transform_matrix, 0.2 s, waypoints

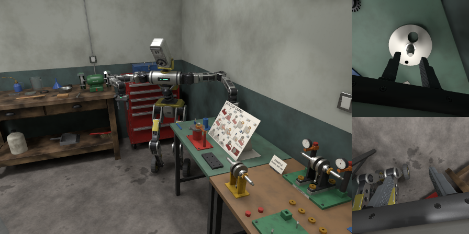R 329 -320 132, 0 0 -100, 0 -100 0, 70. L 209 616 84, 0 0 -100, 23 97 0, 38. Base. Camera 2115 587 850, -90 -22 -39, -23 97 -2
right matrix: 1.000 -0.001 0.001 0.329 -0.001 -1.000 0.003 -0.320 0.001 -0.003 -1.000 0.132; gripper: 0.070
left matrix: -0.974 0.228 0.005 0.209 0.228 0.974 -0.001 0.616 -0.005 0.000 -1.000 0.084; gripper: 0.038
base: 0.000 0.000 0.000

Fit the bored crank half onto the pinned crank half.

left matrix: -0.974 0.228 0.004 0.209 0.228 0.974 -0.001 0.616 -0.004 0.000 -1.000 0.049
